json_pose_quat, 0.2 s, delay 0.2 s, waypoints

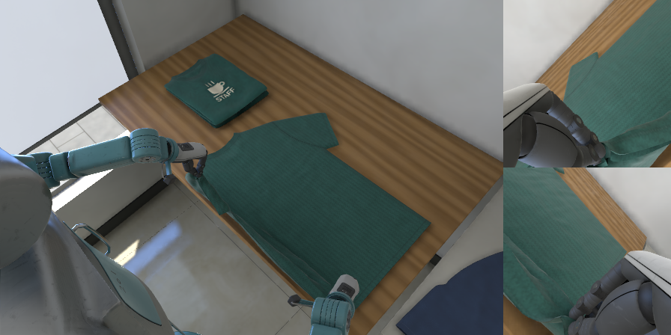R 476 -272 887, 1 1 -100, 99 16 1, 0, tips 14 35 125, 22 48 125, 4 50 126. L 445 220 990, 0 0 -100, -100 4 0, 0, tips 12 -43 124, 21 -43 123, 3 -50 126. Base. Camera 139 -389 1888, 38 46 -80, 72 -69 -6
{"right": {"position": [0.476, -0.272, 0.887], "rotation": [0.000, 0.648, 0.762, 0.004], "gripper": 0.000, "thumb": [0.014, 0.035, 0.125], "index": [0.022, 0.048, 0.125], "middle": [0.004, 0.050, 0.126]}, "left": {"position": [0.445, 0.220, 0.990], "rotation": [0.003, -0.691, 0.723, 0.000], "gripper": 0.000, "thumb": [0.012, -0.043, 0.124], "index": [0.021, -0.043, 0.123], "middle": [0.003, -0.050, 0.126]}, "base": [0.000, 0.000, 0.000]}

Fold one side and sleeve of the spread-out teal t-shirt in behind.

{"right": {"position": [0.489, -0.272, 0.889], "rotation": [0.000, 0.693, 0.721, 0.000], "thumb": [0.021, 0.079, 0.100], "index": [0.017, 0.020, 0.108], "middle": [0.006, 0.034, 0.116]}, "left": {"position": [0.485, 0.218, 0.997], "rotation": [0.003, -0.702, 0.712, 0.000], "thumb": [0.021, -0.082, 0.100], "index": [0.017, -0.020, 0.108], "middle": [0.005, -0.034, 0.117]}}
